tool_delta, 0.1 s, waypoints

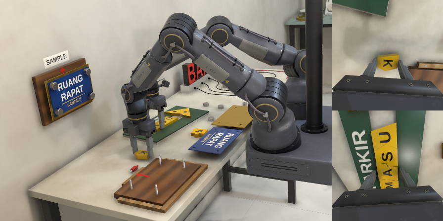R -118 649 1671, 1 100 0, 77 0 -64, 64. L -156 657 1436, 0 100 0, 85 0 -53, 54. Base. Camera 682, -4 34 94, 99 11 0

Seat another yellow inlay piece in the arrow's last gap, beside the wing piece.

R510507463500499498500 L508498461500500487490 B500500500
